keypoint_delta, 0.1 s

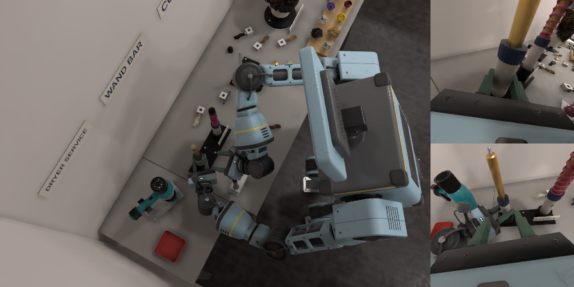R -134 1522 429, -77 57 28, 34 0 94, 52. L -220 1631 473, -18 23 96, 98 -1 18, 33. Base. Camera 1719, -9 95 31, 100 9 0

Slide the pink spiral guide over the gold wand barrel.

R528458522519520455490520462 L500499500491502498510502502 B500500500
